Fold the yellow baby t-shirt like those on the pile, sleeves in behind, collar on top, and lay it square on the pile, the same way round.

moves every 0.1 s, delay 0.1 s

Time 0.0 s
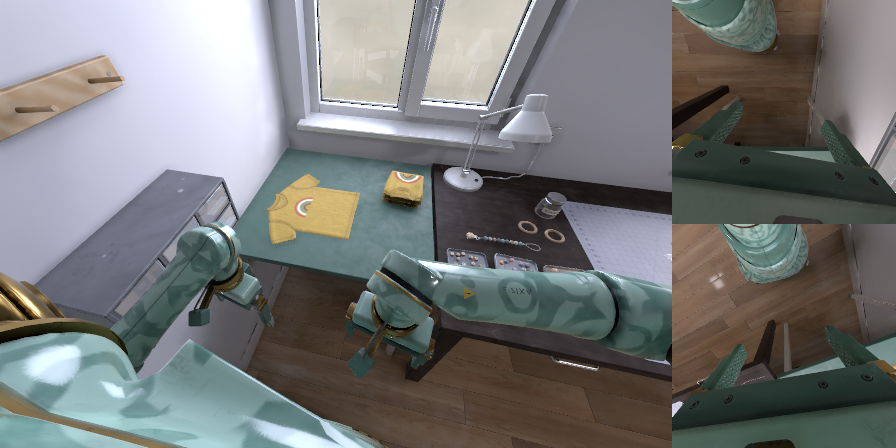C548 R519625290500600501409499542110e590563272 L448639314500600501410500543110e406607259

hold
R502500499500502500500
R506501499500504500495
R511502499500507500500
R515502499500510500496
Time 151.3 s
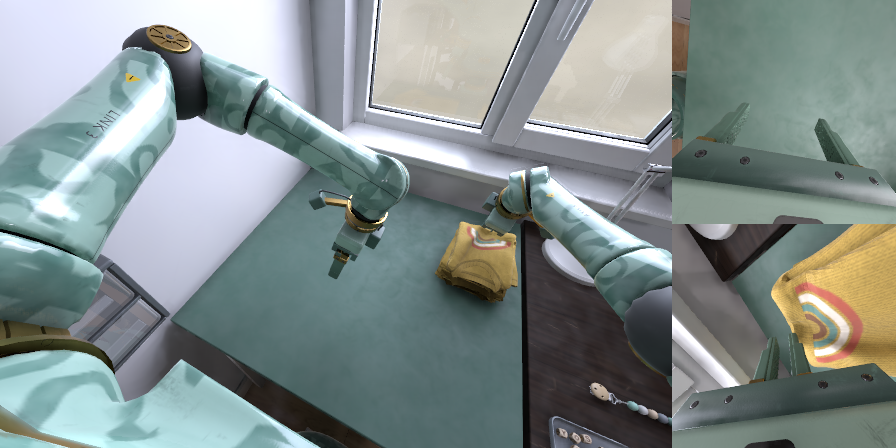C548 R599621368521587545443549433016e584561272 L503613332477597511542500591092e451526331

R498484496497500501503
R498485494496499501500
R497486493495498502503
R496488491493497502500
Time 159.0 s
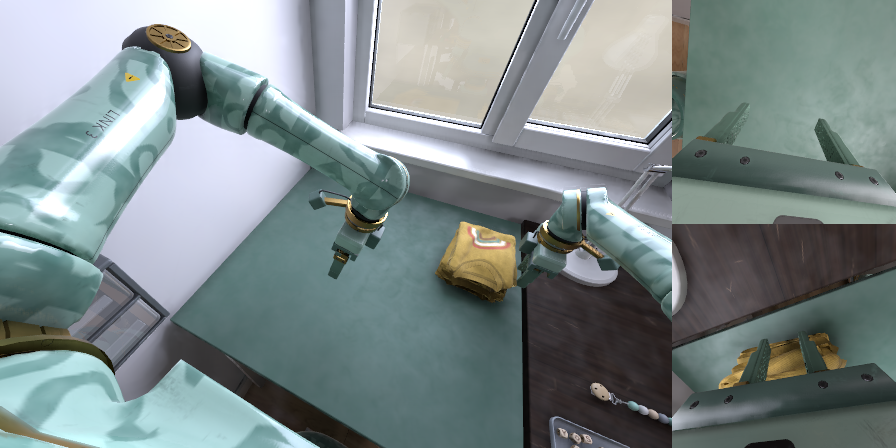C548 R608635334500600499448499415040e595562265 L503612332477597511542500591092e451526331

R495500502
R496499502
R495500503
R495499503
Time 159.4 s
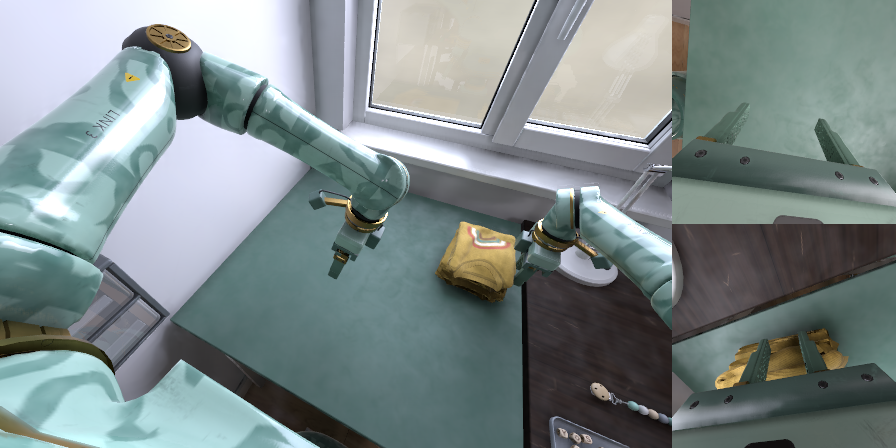C548 R606635336500600499448499415040e593562267 L503612332477597511542500591092e451526331

R495499502
R496499502
R497500501
R498500501
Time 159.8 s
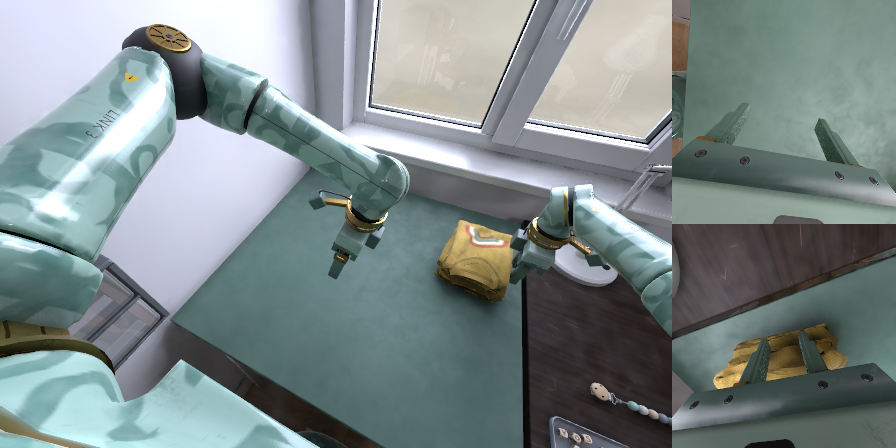C548 R605635337500600499448499415040e592562268 L503612332477597511542500591092e451526331

hold
hold
hold
R504499497
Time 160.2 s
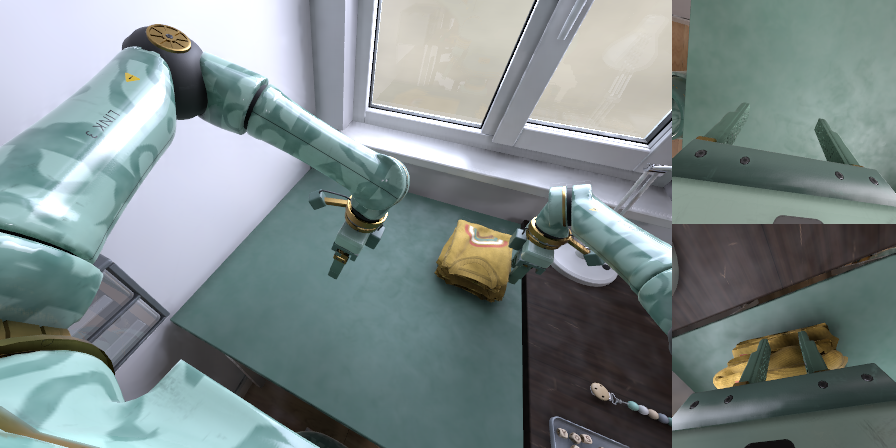C548 R604635337500600499448499415040e591562268 L503612332477597511542500591092e451526331

R509498494
R512496492501499500500
R512494492501499500509
R508488493
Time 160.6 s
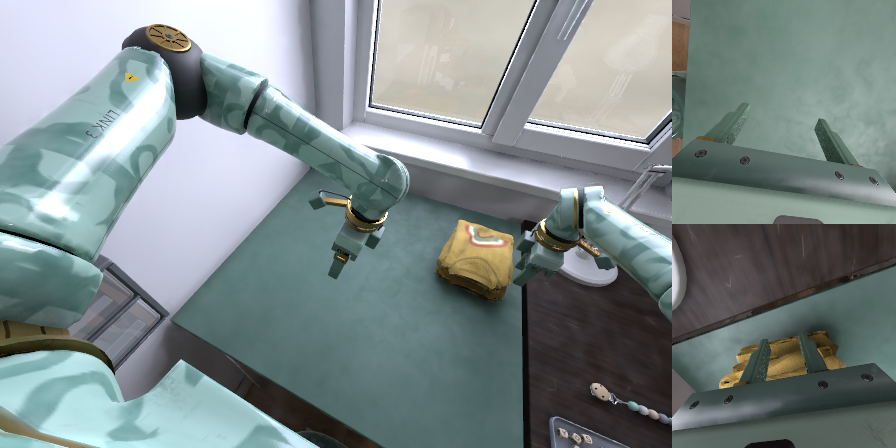C548 R609634334500600500449500414048e597562264 L503612332477597511542500591092e451526331

R504483495500500500509
R502477495
R501474495500500500509
R499474496
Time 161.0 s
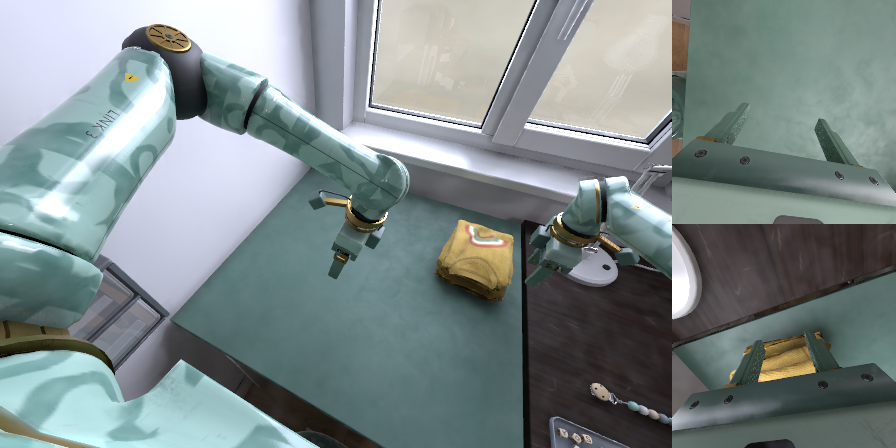C548 R610625332501600500449501414066e604557260 L503612332477597511542500591092e451526331

R498476497501500500510
R496478497502500500500
R495478497502500499511
R493478497502500499500
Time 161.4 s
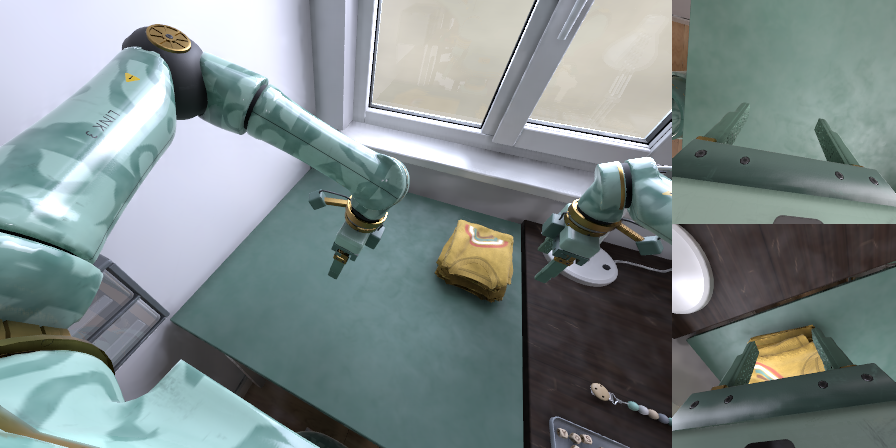C548 R609615331501600503449503414087e609552257 L503612332477597511542500591092e451526331

R492478497503500499510
R490479497503500499500
R489480497502500499509
R487481498502500499500
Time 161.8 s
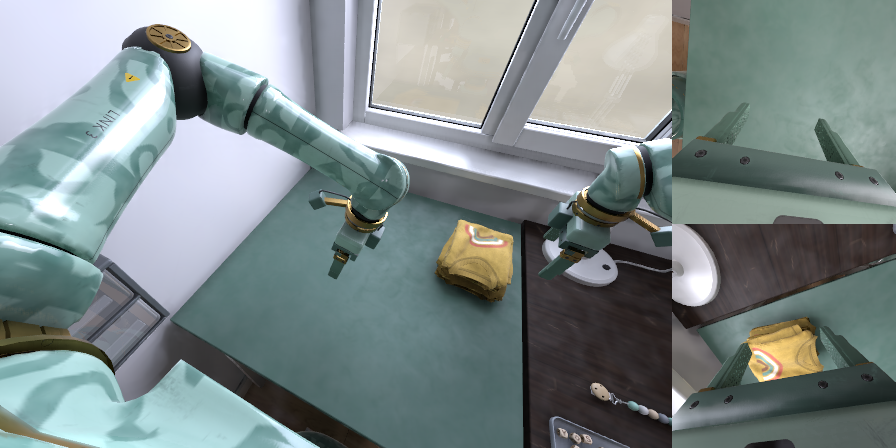C548 R605606330503600507449508414106e613548254 L503612332477597511542500591092e451526331

R487483498502500499505
R489486498
R492490498501500500500
R496495499
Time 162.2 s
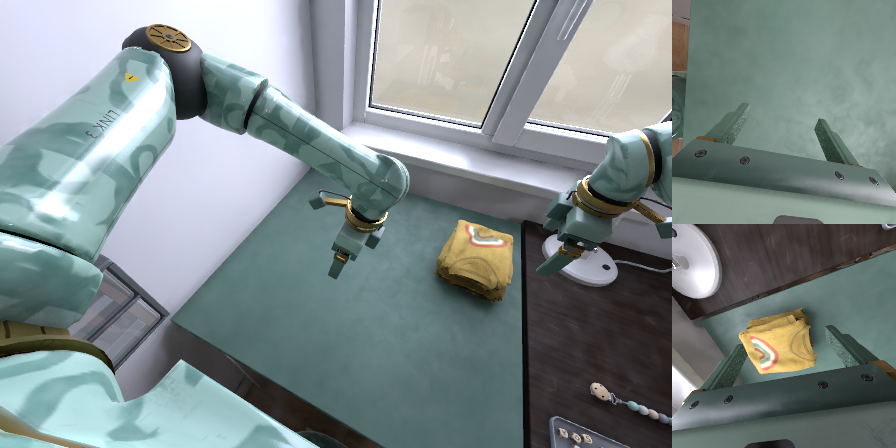C548 R600600329504599509449510415110e614546253 L503612332477597511542500591092e451526331

hold
R499499500
hold
hold
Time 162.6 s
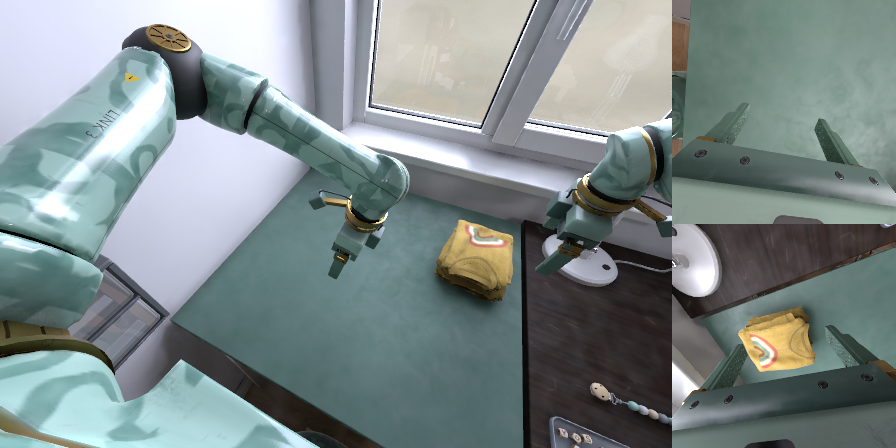C548 R600600329504599509449510415110e614545253 L503612332477597511542500591092e451526331

hold
hold
hold
hold
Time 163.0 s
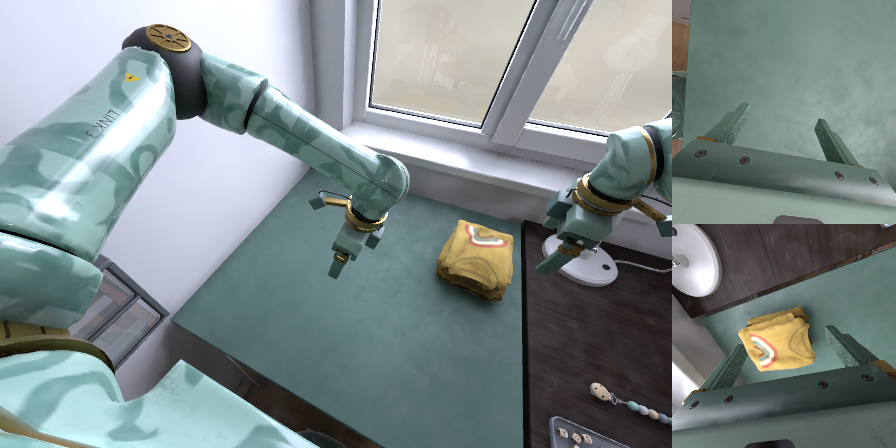C548 R600600329504599509449510415110e614545253 L503612332477597511542500591092e451526331

hold
hold
hold
hold
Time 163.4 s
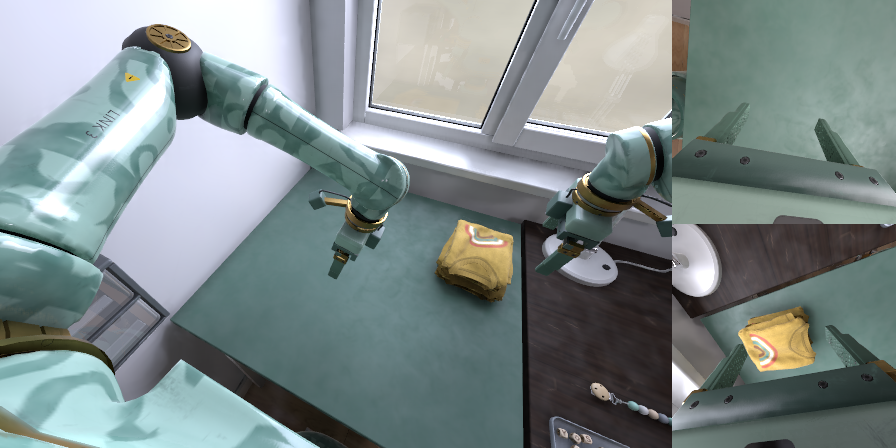C548 R600600329504599509449510415110e614545253 L503612332477597511542500591092e451526331

done
